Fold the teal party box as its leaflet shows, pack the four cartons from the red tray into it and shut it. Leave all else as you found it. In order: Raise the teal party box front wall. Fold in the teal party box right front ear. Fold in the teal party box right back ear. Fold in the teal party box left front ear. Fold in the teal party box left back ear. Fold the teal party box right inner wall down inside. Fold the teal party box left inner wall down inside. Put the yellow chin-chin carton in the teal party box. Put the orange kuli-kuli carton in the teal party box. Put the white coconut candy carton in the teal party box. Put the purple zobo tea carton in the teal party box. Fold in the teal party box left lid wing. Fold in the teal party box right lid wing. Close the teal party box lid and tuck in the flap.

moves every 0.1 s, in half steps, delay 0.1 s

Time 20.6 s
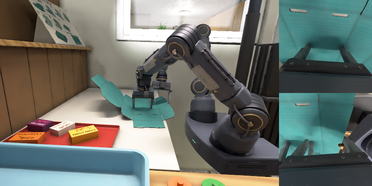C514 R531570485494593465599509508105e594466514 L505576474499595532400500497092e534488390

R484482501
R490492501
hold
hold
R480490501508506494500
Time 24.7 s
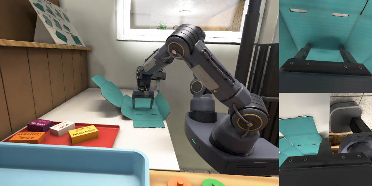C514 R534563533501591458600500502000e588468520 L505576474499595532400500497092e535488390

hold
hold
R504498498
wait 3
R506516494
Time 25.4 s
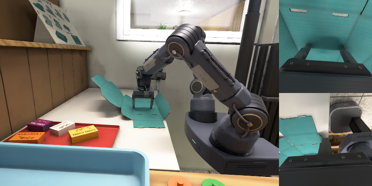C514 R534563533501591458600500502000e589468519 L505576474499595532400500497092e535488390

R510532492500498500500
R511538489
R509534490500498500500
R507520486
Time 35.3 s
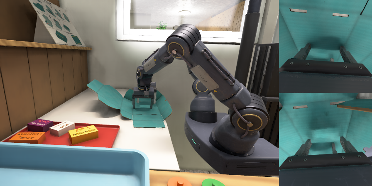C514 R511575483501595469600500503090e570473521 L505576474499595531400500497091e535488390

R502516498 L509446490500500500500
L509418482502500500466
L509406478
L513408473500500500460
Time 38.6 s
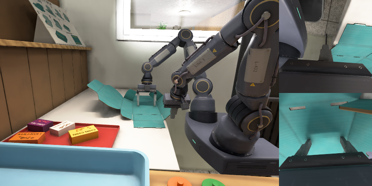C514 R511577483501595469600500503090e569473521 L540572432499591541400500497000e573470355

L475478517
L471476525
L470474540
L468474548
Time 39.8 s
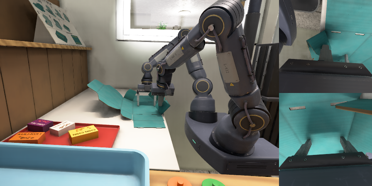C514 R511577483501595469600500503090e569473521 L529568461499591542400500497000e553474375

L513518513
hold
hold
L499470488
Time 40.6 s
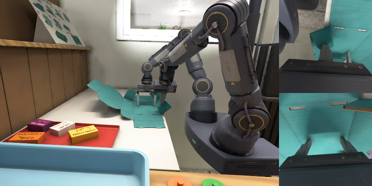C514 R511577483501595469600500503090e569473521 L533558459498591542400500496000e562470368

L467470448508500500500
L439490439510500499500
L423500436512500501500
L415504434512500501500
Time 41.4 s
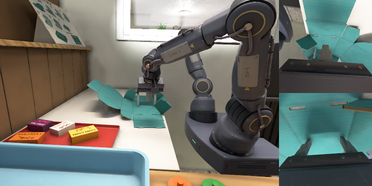C514 R511577483501595469600500503090e569473521 L506554433498584555400500497000e559477351

L428532466504500500500
L427542474
L429544480
L431546481
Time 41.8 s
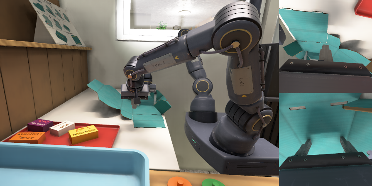C514 R511577483501595469600500503090e569473521 L490562426499582557400501497000e548487348

L437542483500498502500
L461526490
hold
hold
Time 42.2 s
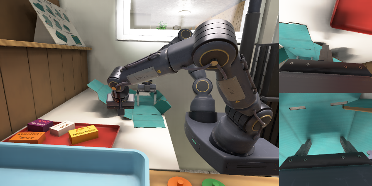C514 R511577483501595470600500503090e569473521 L479569423498582557400500496000e541492349

hold
hold
hold
L500500502
hold
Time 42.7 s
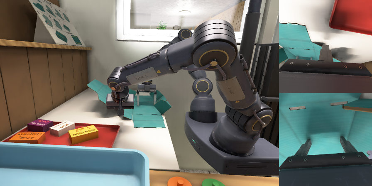C514 R511577483501595470600500503090e569473521 L480569423498582557400500496000e541492349

hold
hold
L503524512
L505548522
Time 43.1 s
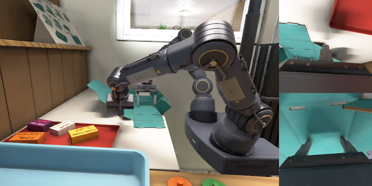C514 R511577483501595470600500503090e569473521 L480571424497582557400500496000e540493349

L505538524
L503512520502500500500
L503500518
L505498518
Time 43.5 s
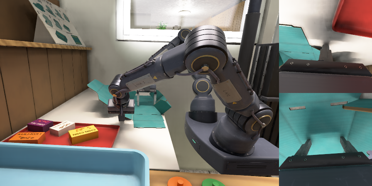C514 R511577483501595469600500503090e569473521 L480576429498582558400500496000e537495351

L507488516
L511478515
L515470521
L517466529
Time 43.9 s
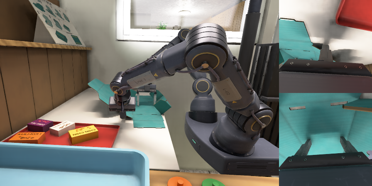C514 R511577483501595470600500503090e569473521 L482572431498582557400500496000e539493352

L522464543
L523466553
L519470563
L516478569
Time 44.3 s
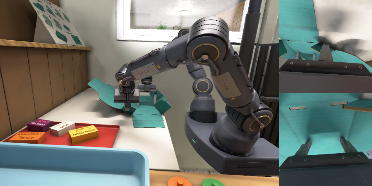C514 R511577483501595470600500503090e569473521 L486565441498582557400500496000e540489357

L512490574
L510502572
L503516566500500500500
L501528554
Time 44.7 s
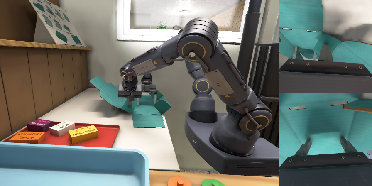C514 R511577483501595469600500503090e569473521 L488565456498582557400500496000e536489366

L496536540
L493536524
L497522510
L500508504
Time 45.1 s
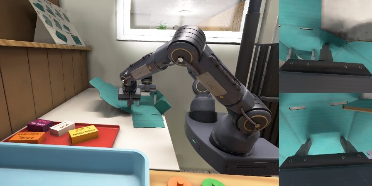C514 R511577483501595469600500503090e569473521 L487572462498582557400500496000e532492371

hold
hold
L491470488
L481442477
L460430466
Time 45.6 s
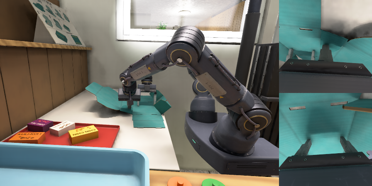C514 R511577483501595469600500503090e569473521 L485568461498582557400500496000e533491370

L454440466
L491448472
L539458482
L579466488
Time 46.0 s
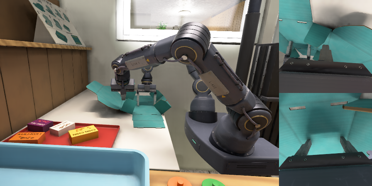C514 R511577483501595469600500503090e569473521 L481556454498582558400500496000e538487366

L598474491498500500500
L608480495492500500500
L608490497484500499500
L610498496476502497500
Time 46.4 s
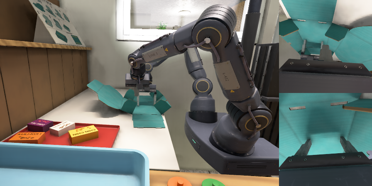C514 R511577483501595469600500503090e569473521 L502551453497584554400500496000e552476363

L610506494470502498500
L610508494466500498500
L610508494466500498500
L608508495466500498500
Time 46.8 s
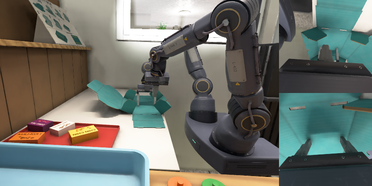C514 R511577483501595469600500503090e569473521 L525552452499594534400500496000e564469368

L600512495468500498500
L558522497476500499500
L510530496488502499500
L476528497496502498500
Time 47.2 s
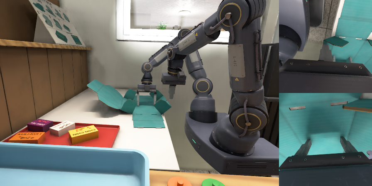C514 R511577483501595469600500503090e569473521 L541556451499599515400499496000e565467374

L460522498
L456512498
L456506496
L456512496
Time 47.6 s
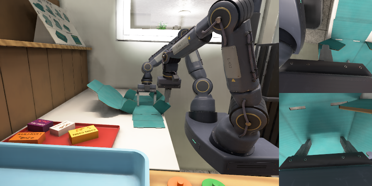C514 R511577483501595469600500503090e569473521 L534558450499599514400500497000e560469376

L458516496
L464520496
L472520495
L504500498
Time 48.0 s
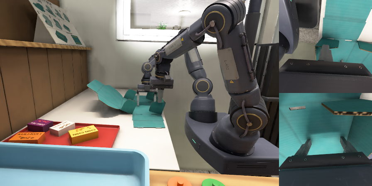C514 R511577483501595469600500503090e569473521 L524560450499599515400499496000e556471377

L532474500498500498510
L528448501500500498507
L498440500500500498516
L458460498
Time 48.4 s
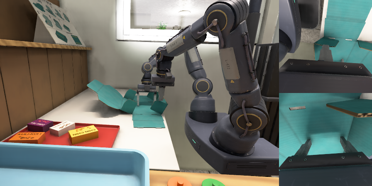C514 R511577483501595469600500503090e569473521 L528553450500599514400500496000e560469375

L426484498500500496524
L410496495500500494500
L412500494500500496524
L410500497500500496500
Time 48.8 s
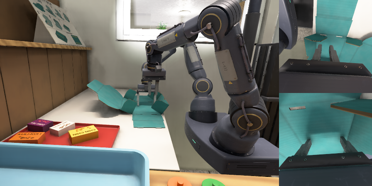C514 R511577483501595469600500503090e569473521 L512549449503599514400504496034e551474378

L412498496502500496512
L416498496502500496500
L428500496500500498519
L454504498
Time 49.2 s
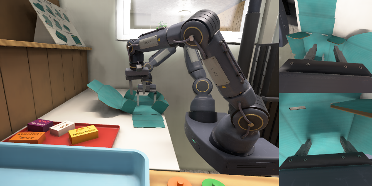C514 R511577483501595469600500503090e569473521 L494549449507599514400507496058e541482383

L478506499500500500525
L494508498
L500508500500500500525
L502508500
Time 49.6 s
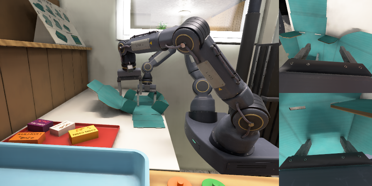C514 R511577483501595469600500503090e569473521 L489550448507599514400508497097e538484384

L502508500
hold
hold
hold
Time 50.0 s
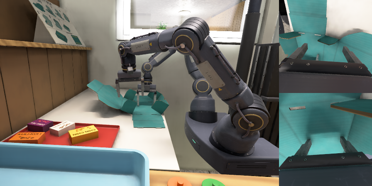C514 R511577483501595469600500503090e569473521 L489552449507599514400508497110e538484384

L510524499
L522546501
L530544500
L534526500
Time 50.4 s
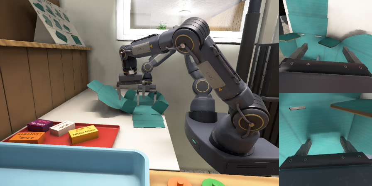C514 R511577483501595469600500503090e569473521 L492558449507599514400508497110e539483383

L538508500500502498500
L542496502500502496500
L548488504502500492500
L554488501501500488500
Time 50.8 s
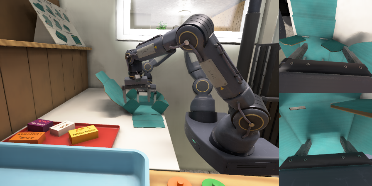C514 R511577483501595469600500503090e569473521 L499559449508599514400508497110e542480381

L556492501499500480500
L556496501499500476500e494506492
L552502501501500482500
L546506500501500490492
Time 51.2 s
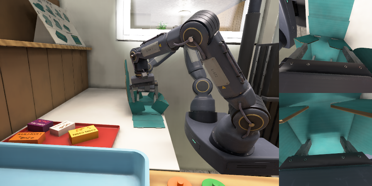C514 R511577483501595469600500503090e569473521 L510557449519597515402520497110e543480379

L534512500500500496500
L518516501498500502485
L510518499498502504500
L508518500500502504476
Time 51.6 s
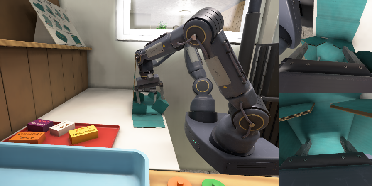C514 R511577483501595469600500503090e569473521 L515558449517597515402517497100e546478378

L504516500500500500500
L496520500498500498489
L490522499498500500500
L492522498498500504490
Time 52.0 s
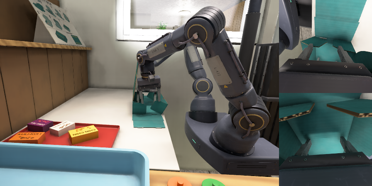C514 R511577483501595469600500503090e569473521 L515559450516598515401516497072e545478378

L490526499498500508500
L492524498499500510492
L492528498497500514500
L494526498497500516500
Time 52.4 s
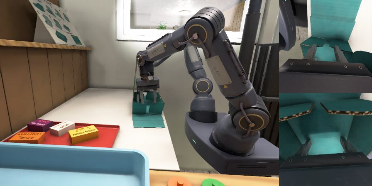C514 R511577483501595469600500503090e569473521 L512561450509598515401510496052e547477378

L496526498
L500526496498502502500
hold
hold
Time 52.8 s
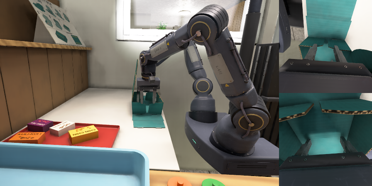C514 R511577483501595469600500503090e569473521 L511561450503599515400503497051e548476378

R506482504
R506446510500500500496
R501414512502508506500
R495402512506518508488
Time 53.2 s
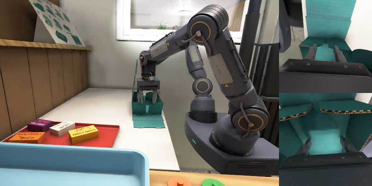C514 R512569485501595470600500502090e577470519 L511561450503599515400503497051e548476378

R489398511511524511500
R483400511513530513493
R479402511513532513500
R472410509510532509500
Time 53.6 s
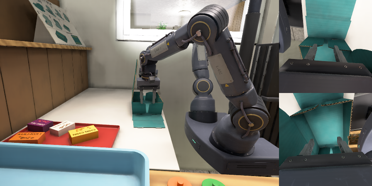C514 R509547487486597479598510483071e591466515 L511561450503599515400503497051e548476378

R458444500504530504500
R440476493500528500500
R427496490498528498500
R431502487496526498500
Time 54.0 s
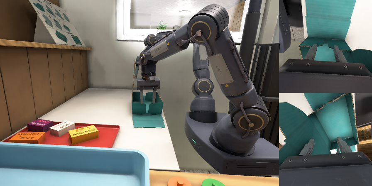C514 R499537487480597485592513462070e583467516 L511561450502599515400503497052e548476378

R456502492496516498500
R484500497
hold
hold
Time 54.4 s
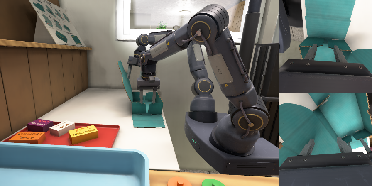C514 R491537486480597485588511453070e577468516 L511561450502599515400502497052e548476378

R529498515496524498500
R556498533492548492497
R563502553491556488500
R547512566493552486495
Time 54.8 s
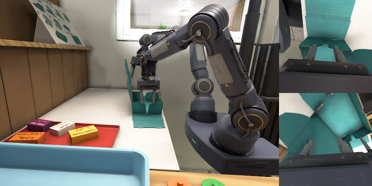C514 R498537491480597486575506434071e586467515 L511561450502599515400502497051e548476378

R536522582497550484500
R527528591499546482500
R523530593501544482500
R523532597501544480495
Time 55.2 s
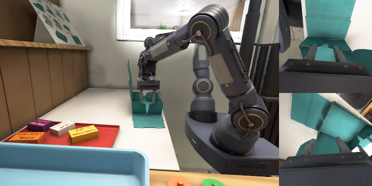C514 R505542509487599490547497412066e589467516 L511561450502599515400503497051e548476378

R523532593501542482500
R520536587501540484500
R516544571501530488500
R511552558502520492500
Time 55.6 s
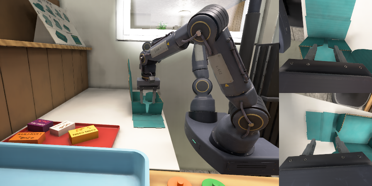C514 R510549528497600492518493402061e584468518 L511561450502599515400503497051e548476378

R506558542502510496500
R502564534502504498500
R499566526
R499562524
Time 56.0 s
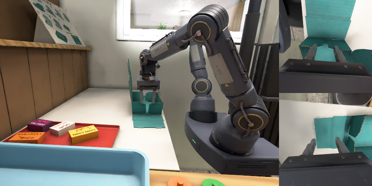C514 R511563537500600493511493401061e577471521 L511561450502599515400503497051e548476378

R501538514500500500500
hold
R500500498
hold
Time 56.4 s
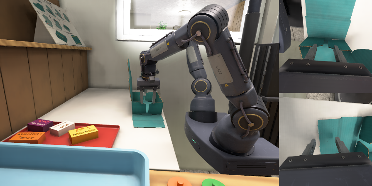C514 R511570540500600493510493401061e575472523 L511561450502599515400503497051e548476378

hold
hold
R500514498
R500530498
R500536498
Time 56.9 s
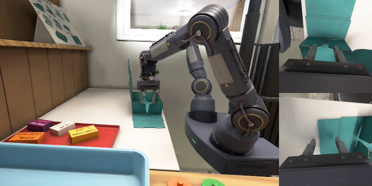C514 R511572540500600493511493401061e573473523 L511561450502599515400503497051e548476378

R500532498
R502520496
R502508492
R501502488
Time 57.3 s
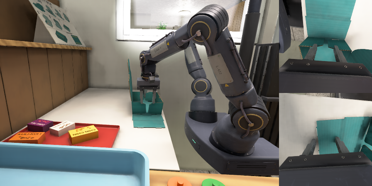C514 R510577539500600493511493401061e571474524 L511561450502599515400503497051e548476378

R501502484
R501502484
R501502484
R501498486498500502500
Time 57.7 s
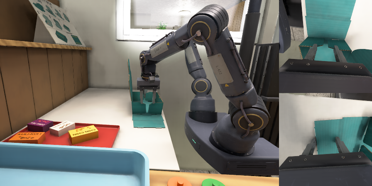C514 R511577538500600494510494401061e572473523 L511561450502599515400503497051e548476378

R501492490498500504500
R501484490497500512500
R501478488495500518500
R501474486491500524500
